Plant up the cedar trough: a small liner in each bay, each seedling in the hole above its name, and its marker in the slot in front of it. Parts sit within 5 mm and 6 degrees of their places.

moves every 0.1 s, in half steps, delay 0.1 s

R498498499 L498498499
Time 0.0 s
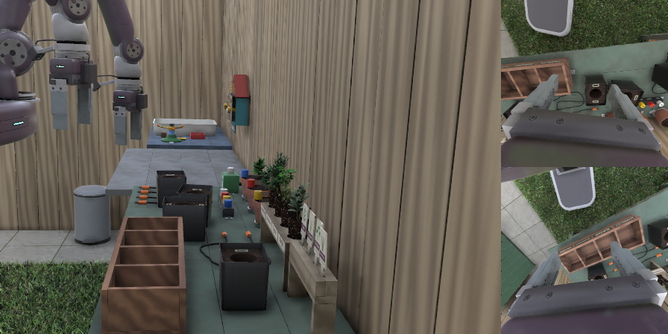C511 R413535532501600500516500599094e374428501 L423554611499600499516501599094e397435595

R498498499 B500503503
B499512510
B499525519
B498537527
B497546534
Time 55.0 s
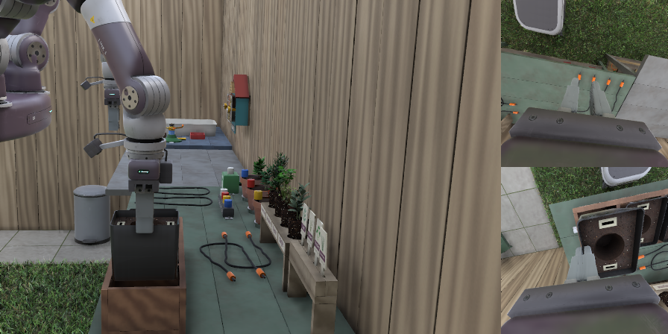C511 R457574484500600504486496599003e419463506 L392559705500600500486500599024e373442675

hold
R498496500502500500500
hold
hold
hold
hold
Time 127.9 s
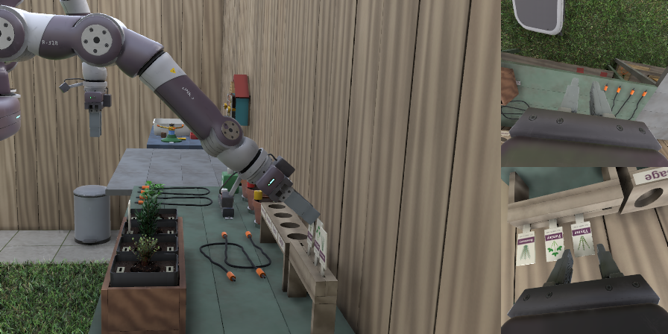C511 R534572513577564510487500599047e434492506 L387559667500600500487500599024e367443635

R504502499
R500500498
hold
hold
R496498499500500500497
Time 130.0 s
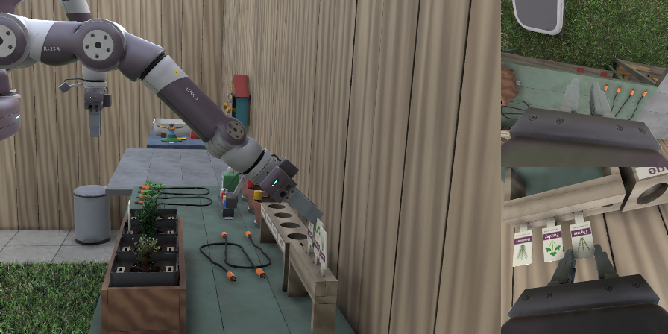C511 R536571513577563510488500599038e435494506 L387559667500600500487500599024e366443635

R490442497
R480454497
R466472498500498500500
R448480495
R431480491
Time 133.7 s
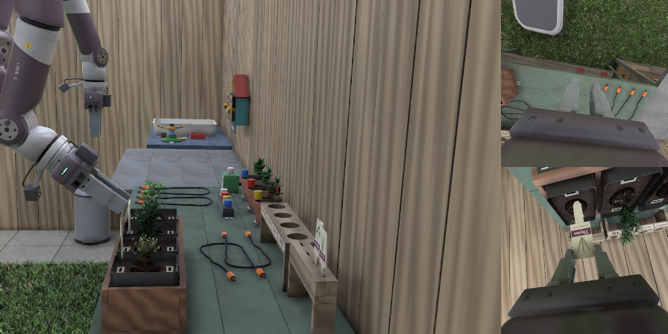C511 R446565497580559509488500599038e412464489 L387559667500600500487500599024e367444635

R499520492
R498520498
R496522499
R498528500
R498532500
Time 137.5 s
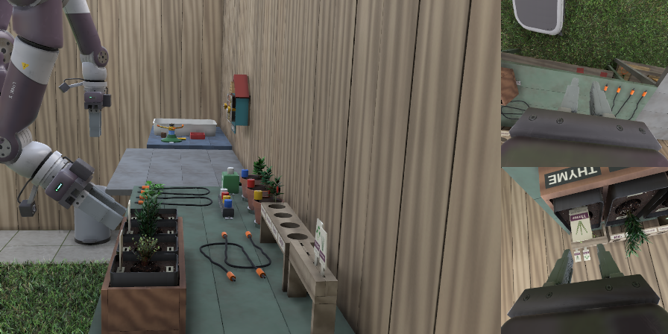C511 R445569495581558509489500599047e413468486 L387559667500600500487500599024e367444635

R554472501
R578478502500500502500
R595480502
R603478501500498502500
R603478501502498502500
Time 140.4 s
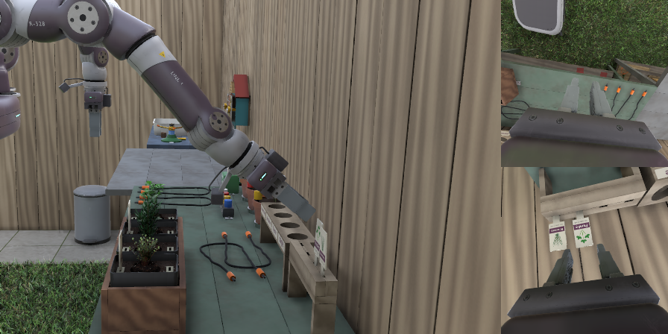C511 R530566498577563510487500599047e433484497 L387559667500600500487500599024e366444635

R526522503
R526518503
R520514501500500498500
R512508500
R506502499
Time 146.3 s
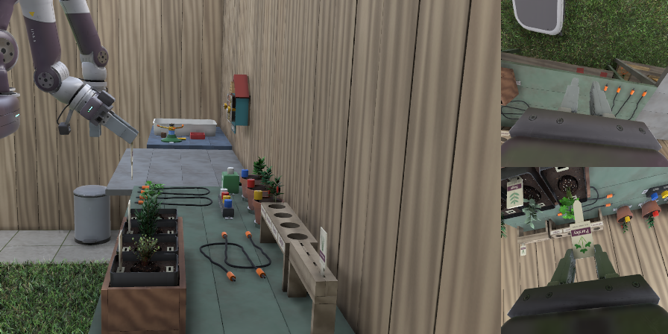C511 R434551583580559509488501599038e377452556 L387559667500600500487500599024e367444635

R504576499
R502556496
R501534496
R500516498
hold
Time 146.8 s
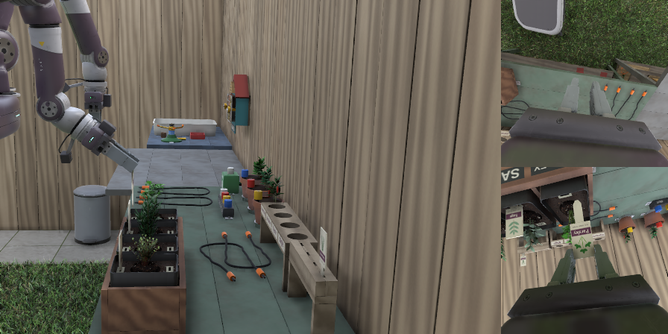C511 R435565583580559510487501599038e381463562 L387559667500600500487500599024e367444635

R498500498
hold
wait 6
R500498498
hold
hold
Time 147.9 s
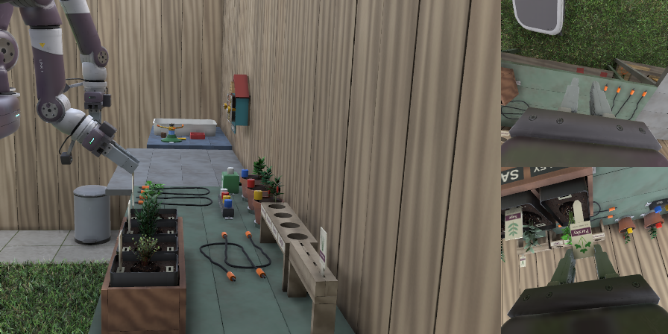C511 R435565583580559510487501599038e381464562 L387559667500600500487500599024e367444635

hold
R502498482
R506500469
R506508469
R503516476
R502520486500502498500
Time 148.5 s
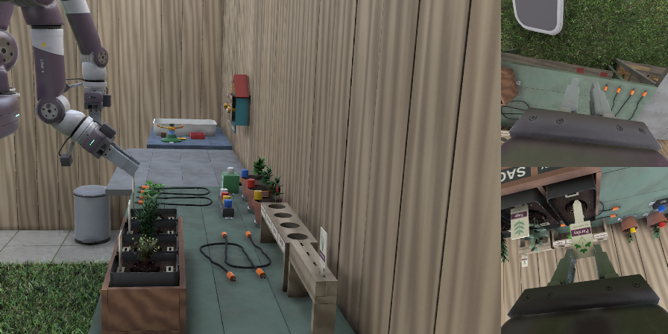C511 R436565579580559510487501599038e383464561 L387559667500600500487500599024e367444635

R501522494
R498528498
R498534498
R498536498
R499532496
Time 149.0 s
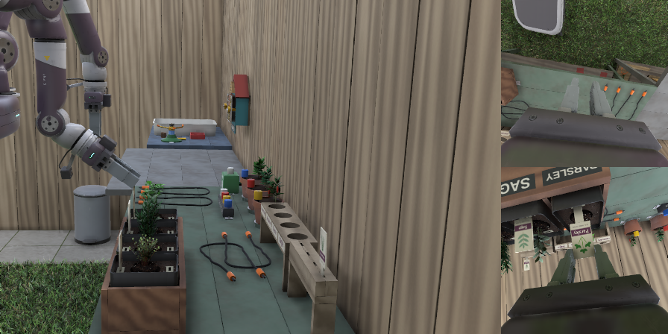C511 R437573577581558509488501599038e384471563 L387559667500600500487500599024e367444635

R498522498
R498512498
R498506498
hold
R498498498
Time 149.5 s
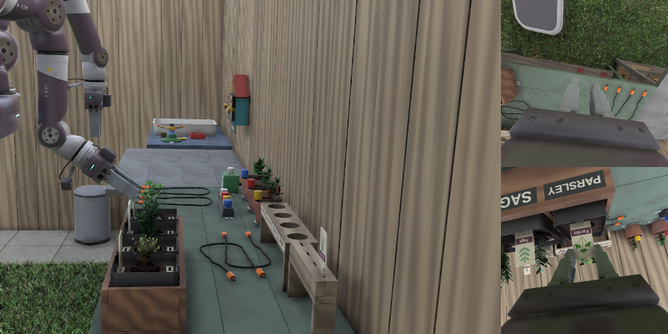C511 R437579577581558510488501599038e385477565 L387559667500600500487500599024e367444635

hold
R498498498500500500509
hold
R498498498
hold
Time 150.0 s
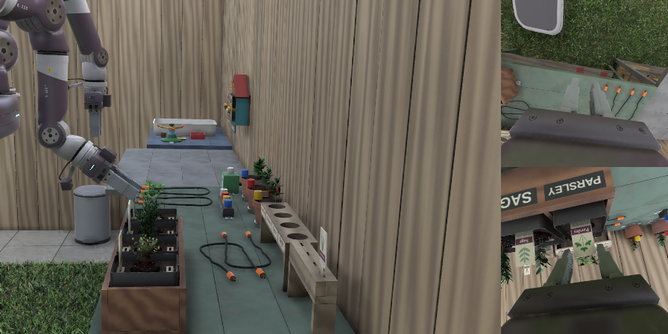C511 R437579577581558510488501599047e385477565 L387559667500600500487500599024e367444635

hold
hold
hold
hold
hold
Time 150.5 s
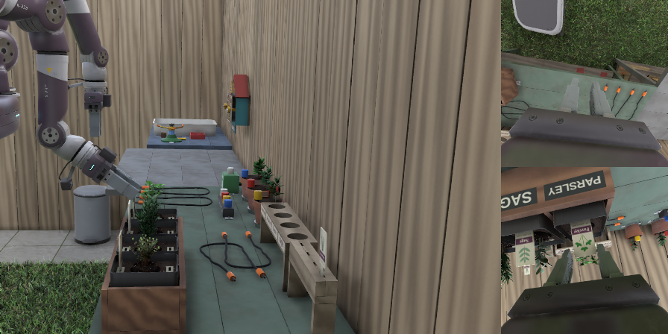C511 R437579577581558510488501599047e385477565 L387559667500600500487500599024e367444635

hold
hold
R498496498
R494482497
R490464497
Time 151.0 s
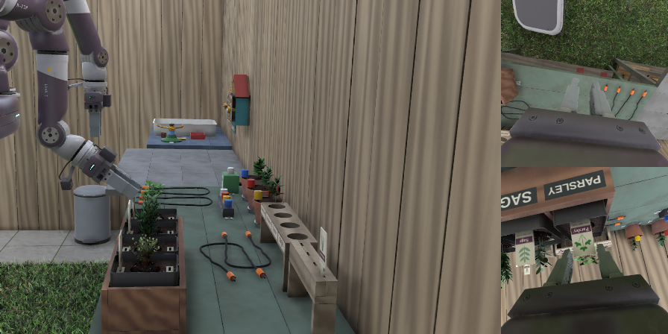C511 R436577577581558510488501599047e385475564 L387559667500600500487500599024e367444635

R488438496
R493418495
R504410486
R520414472
R543438451500500500500
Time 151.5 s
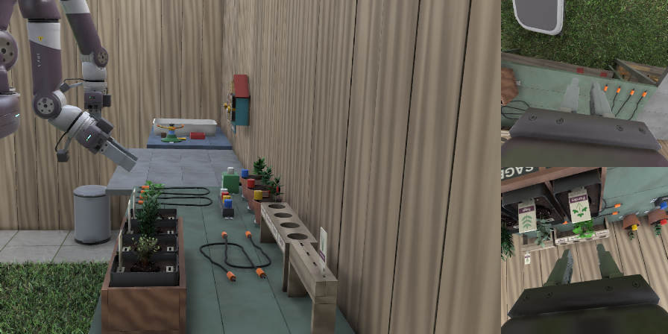C511 R436559575580559510487501599047e382460558 L387559667500600500487500599024e367444635

R559466431500500502500
R569486418
R572496414
R572500414
R572500414
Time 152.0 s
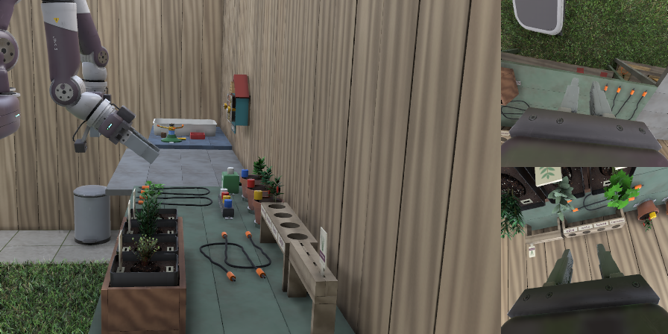C511 R453553556580560510487500599047e393451542 L387559667500600500487500599024e367444635

R570500414498502500500
R570500412498502502500
R572500412500500502500
R572500414
R570500414
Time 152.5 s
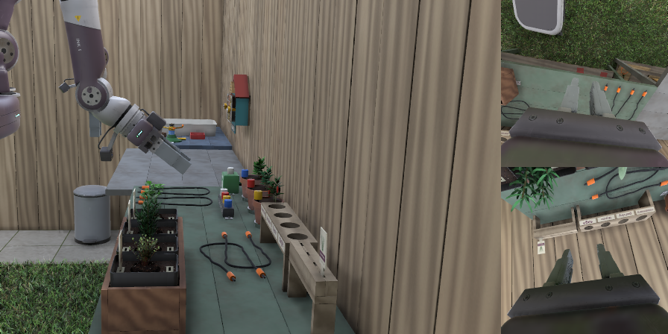C511 R472554533579561510487501599047e406452523 L387559667500600500487500599024e367444635

R570498414
R570498414500502502500
R572498414
R572500414
R572500414500500500500
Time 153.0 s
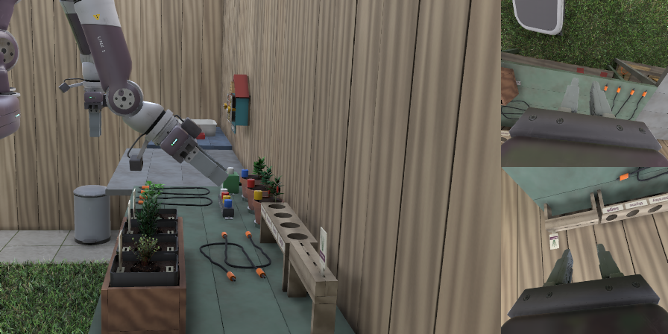C511 R494554508578562510487500599047e416457503 L387559667500600500487500599024e367444635

R569500416
R571500416
R575506421500502500500
R580514430
R581528450
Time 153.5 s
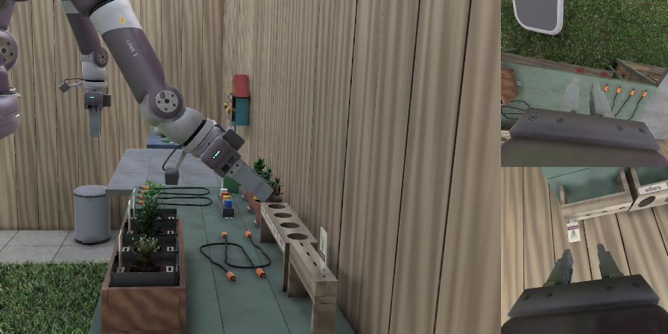C511 R512556489577563510487500599047e423465492 L387559667500600500487500599024e366444635

R577540470
R560538488
R540528499
R524516505
R511508506
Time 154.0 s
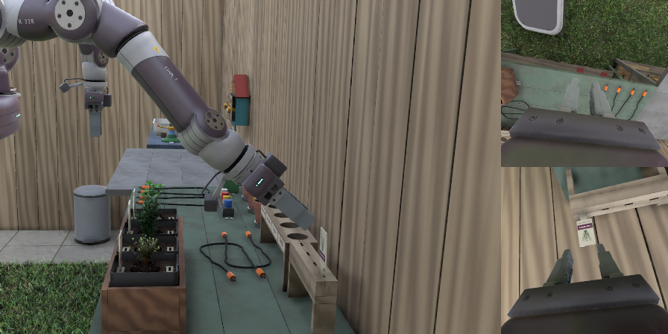C511 R528565482577563510487500599047e431483487 L387559667500600500488500599024e366444635

hold
R499498504500500500500
R500498502
hold
hold
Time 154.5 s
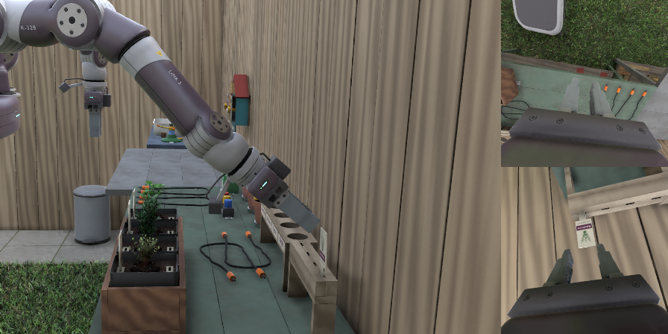C511 R529566483577563510487500599047e432486488 L387559667500600500487500599024e366444635

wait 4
R496498501
hold
hold
hold
R503504504
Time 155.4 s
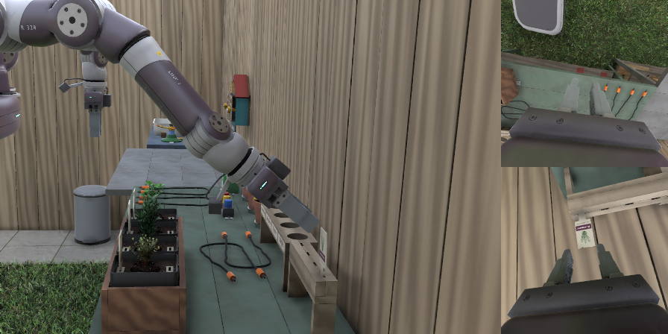C511 R529566483577563510487500599047e432485488 L387559667500600500487500599024e366444635

R511514509
R519520509498500498500
R526520505
R524518503
R520512503
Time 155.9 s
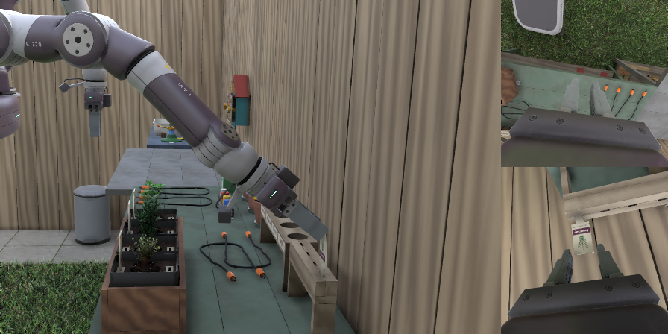C511 R534571485577563510487501599047e433493489 L387559667500600500487500599024e366444635

R512506502
R504502501
R500500500
hold
hold
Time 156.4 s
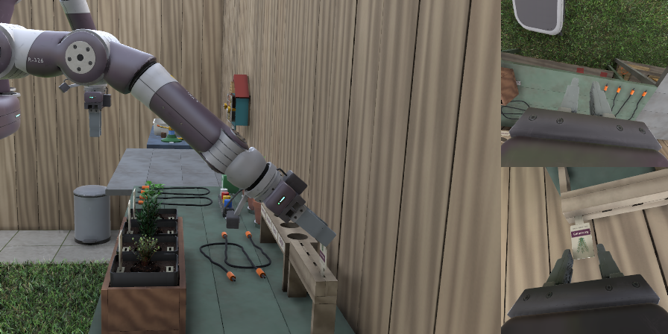C511 R537573486577563510487501599047e434500490 L387559667500600500487500599024e366444635

R496498499500500500497
R496498499500500500496
hold
R496496499500500498497
hold
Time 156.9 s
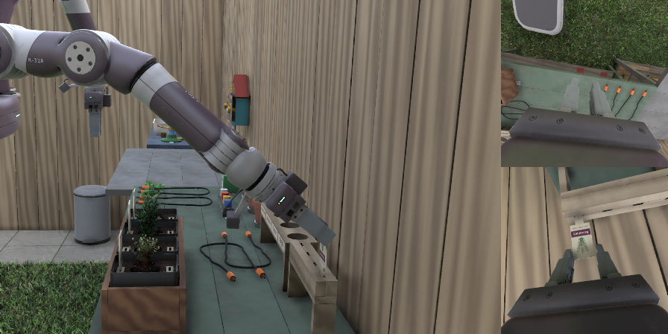C511 R537573486577563510487501599040e434500490 L387559667500600500487500599024e366444635

R496498498500500500497
hold
hold
hold
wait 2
R496484499
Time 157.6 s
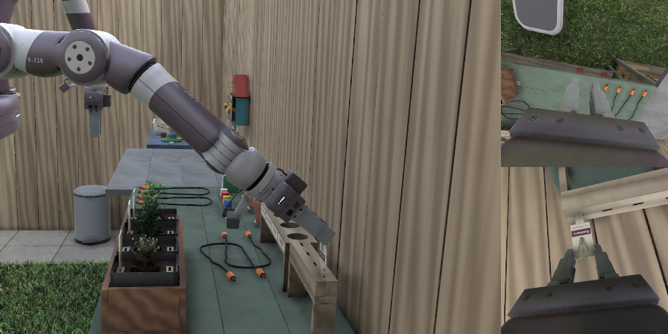C511 R537573485577563510487501599038e434500490 L387559667500600500487500599024e366444635

R496466501
R494446501
R488442500
R478454497
R466472496
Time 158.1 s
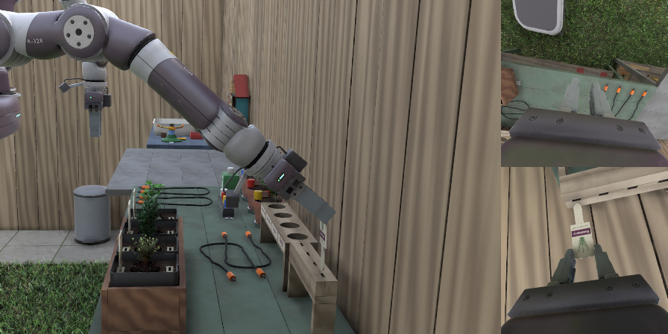C511 R536562486577562510487501599038e433490490 L387559667500600500487500599024e366444635

R452480498500498502500
R437480500
R420474508502500502500
R405470518
R401466530
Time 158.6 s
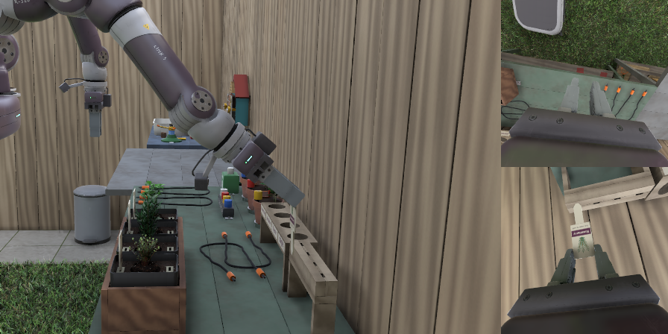C511 R520555486577563510487500599038e428472490 L387559667500600500487500599024e366444635

R402466538
R406466544
R407466546499498504500
R409466547
R409466547502500502500
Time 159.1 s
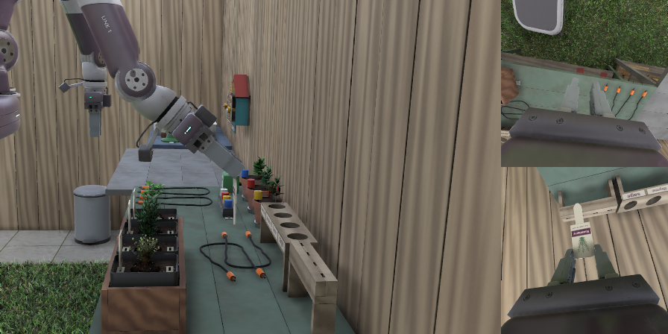C511 R492545498577563509487501599038e412449497 L387559667500600500487500599024e367444635

R407466546
R407466546
R409466547502498502500
R409466547
R407468546
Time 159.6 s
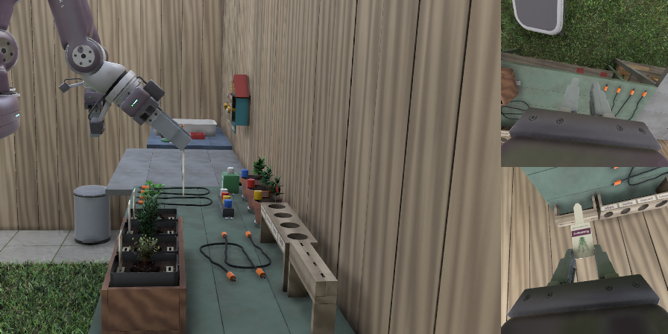C511 R468536511576564509488500599038e395435504 L387559667500600500487500599024e367444635

R410470545
R416480538502500502500e447468521 Le500500498
R428488529e454480516
R447496521e464492510
R462506515e481500508
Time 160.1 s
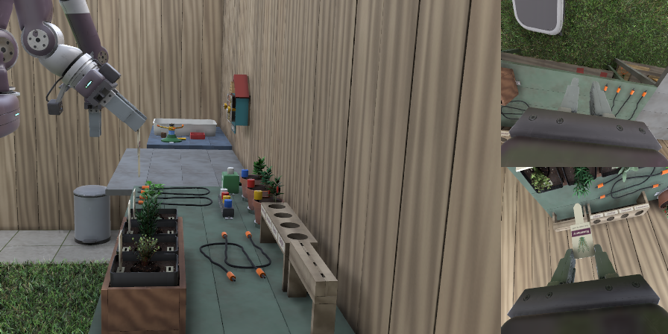C511 R447531520576564509488500599038e381429509 L387559667500600500487500599024e366444635

R468524512e498514512 Le500500502
R470546510
R485572506
R500592502
R504598499500500500500
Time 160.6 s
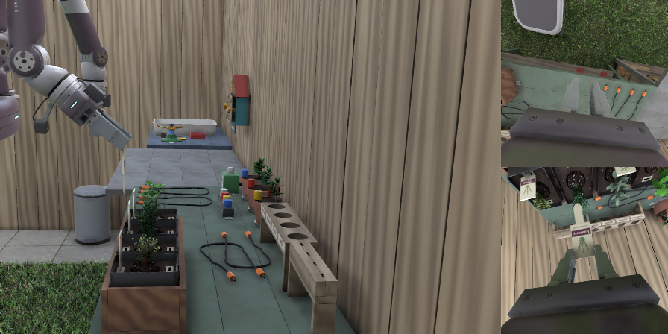C511 R442543523576564510488500599038e387435514 L387559667500600500487500599024e366444635

R504592497
R502570498
R500550498
R498528498
R498514498
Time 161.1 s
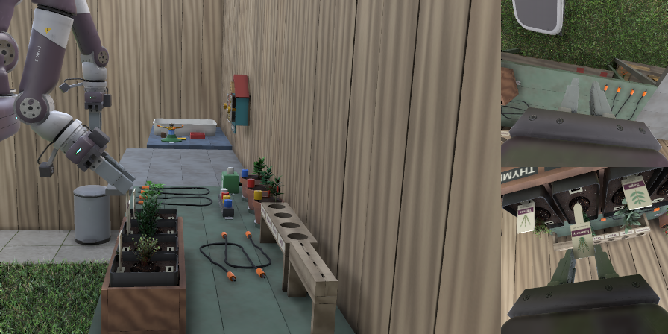C511 R443563523576564509488500599038e405456519 L387559667500600500488500599024e366444635

hold
hold
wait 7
R499500496
hold
hold
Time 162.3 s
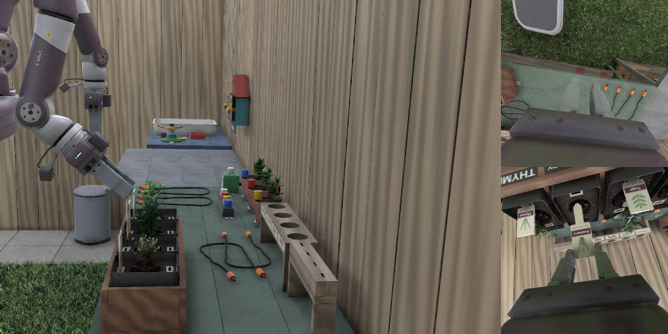C511 R443564522576564510488500599038e407459519 L387559667500600500487500599024e366444635

hold
R496510499
R494522499
R494526499
R494526497
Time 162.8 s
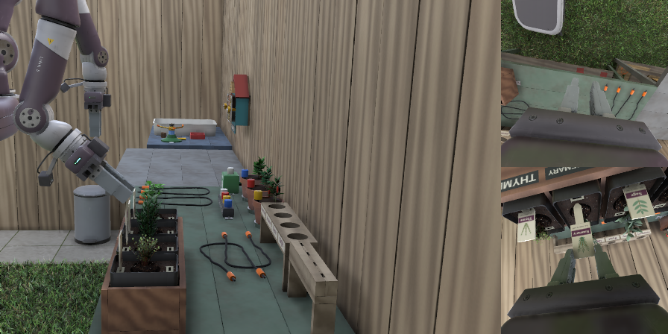C511 R443568523576564510488500599038e408463521 L387559667500600500487500599024e366444635

R496530498
R498534498
R498536498
R498536498
R496526498
